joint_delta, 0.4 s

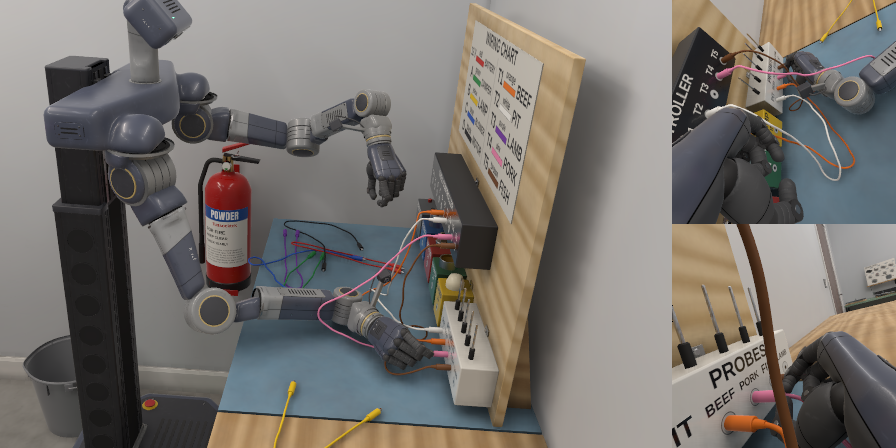R joints 26 37 -59 57 118 71 -27, 681 -341 47, 88 -30 -37, -9 -87 49, 0, tips 16 37 106, 19 53 108, 6 45 62, -10 43 56, -22 42 50. L joints 13 82 -54 67 78 -86 -19, 562 -6 230, -1 3 -100, -39 92 4, 9, tips 17 -29 106, 18 -64 108, 6 -43 74, -10 -40 66, -22 -39 59. Torso joints 558. Base. Camera 464 -1362 786, 0 91 -41, 100 3 7

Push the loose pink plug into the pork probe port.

R513501482512508504495510t502491502i499512499m500499510r500498509l501498507 L502500500505500499504501t500500500i500500500m500500500r500500499l500500499 B501500501
